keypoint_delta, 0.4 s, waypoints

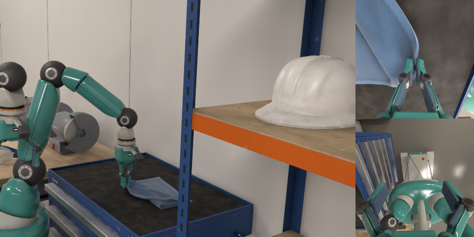R -391 402 1108, 0 100 0, -80 0 -59, 96. L -159 596 1557, 0 100 0, -86 0 -51, 4. Camera 1597, 1 22 97, 100 -4 0

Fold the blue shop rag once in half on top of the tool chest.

R500500500 L548450544507499497493499501
